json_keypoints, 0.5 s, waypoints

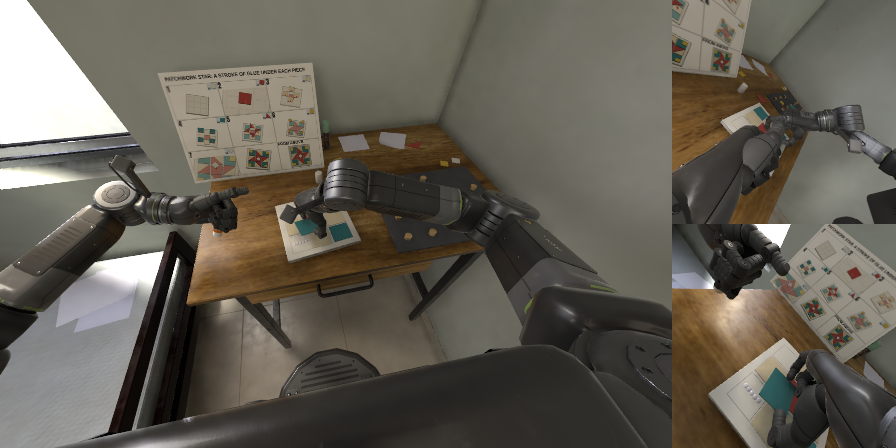R 416 -9 1022, -5 5 -100, 90 44 -2, 28, tips 16 17 107, 16 76 108, 6 44 64, -10 41 58, -21 41 52. L 373 135 1108, -71 -68 -16, -70 68 20, 0, tips 54 -100 78, 23 -47 56, 6 -37 55, -12 -35 50, -28 -39 63. Base. Head -10 52. Camera 66 -12 1474, 60 -11 -79, -17 -98 0
{"right": {"points": [422.1, -14.7, 1141.4, 395.0, -19.2, 1022.2, 437.9, 1.9, 1021.2], "thumb": [15.8, 17.4, 107.1], "index": [16.1, 76.1, 107.9], "middle": [6.5, 44.4, 64.4], "ring": [-10.3, 41.4, 57.9], "little": [-21.5, 41.0, 52.5]}, "left": {"points": [458.3, 216.8, 1128.0, 366.1, 141.5, 1110.3, 380.1, 127.9, 1106.2], "thumb": [54.3, -99.8, 77.7], "index": [22.8, -46.7, 56.4], "middle": [5.8, -37.5, 54.6], "ring": [-11.5, -35.2, 50.4], "little": [-27.7, -38.7, 62.6]}, "base": [0.0, 0.0, 0.000], "head": [-0.176, 0.908]}

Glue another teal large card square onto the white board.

{"right": {"points": [414.7, 9.6, 1127.7, 396.9, 10.0, 1007.9, 427.9, 20.8, 1007.9], "thumb": [16.2, 21.1, 105.9], "index": [17.1, 72.0, 106.6], "middle": [6.5, 44.5, 64.4], "ring": [-10.0, 41.3, 58.0], "little": [-21.0, 40.9, 52.4]}, "left": {"points": [458.1, 216.7, 1128.3, 365.9, 141.4, 1110.4, 380.0, 127.8, 1106.3], "thumb": [54.3, -99.8, 77.8], "index": [22.9, -48.6, 55.2], "middle": [5.5, -41.5, 54.5], "ring": [-11.8, -36.7, 48.4], "little": [-27.9, -39.8, 60.6]}, "head": [-0.174, 0.905]}
